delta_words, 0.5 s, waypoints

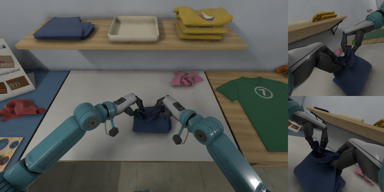R 55 472 325, -50 80 34, -27 -52 81, 1, tips 15 33 125, 21 49 125, 8 49 126. L -13 471 320, 53 84 15, -48 43 -77, 1, tips 16 -33 125, 22 -49 125, 8 -49 126. Base. Head 0 50. Camera 606, 0 76 65, 100 0 0

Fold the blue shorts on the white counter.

R right 2 down 7 away 29 tipnear 8 close 1t503531487i498482491m497489493 L right 1 down 8 away 28 tipnear 6 close 1t502468487i496518492m497511494 B500500500 E500499
